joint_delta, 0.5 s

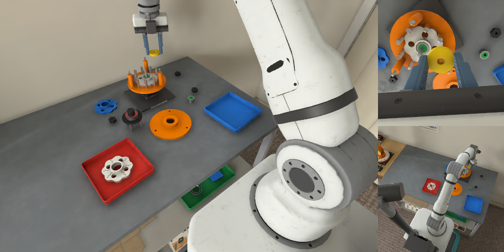R joints 5 42 75 0 64 23, 698 -59 190, 0 0 -100, -47 -88 0, 36. Torso joints 481. Base. Camera 44 282 541, 55 -43 -72, -61 -79 0

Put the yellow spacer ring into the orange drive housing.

R460527511503461539491 B500500500
